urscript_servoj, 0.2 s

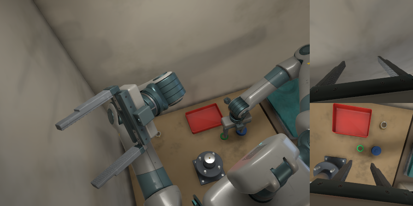R joints 82 48 -114 137 -117 75 -74, 387 -220 152, 1 0 -100, -22 -98 0, 72. L joints 91 0 -26 125 -111 -83 -166, 238 322 946, -36 88 30, -60 3 -80, 128. Torso joints 856. Camera -9 212 1379, 53 -12 -84, -45 -88 -16
servoj([1.4312, 0.8440, -1.9821, 2.3961, -2.0357, 1.3090, -1.2877]) # right
rq_move(111) # right
servoj([1.5856, -0.0059, -0.4474, 2.1846, -1.9401, -1.4447, -2.8935]) # left
rq_move(0) # left
set_torso([0.856])

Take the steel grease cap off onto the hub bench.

servoj([1.4475, 0.6716, -1.9248, 2.4548, -1.9751, 1.3857, -1.0852]) # right
servoj([1.5835, -0.0055, -0.4485, 2.1879, -1.9412, -1.4445, -2.8946]) # left
set_torso([0.857])
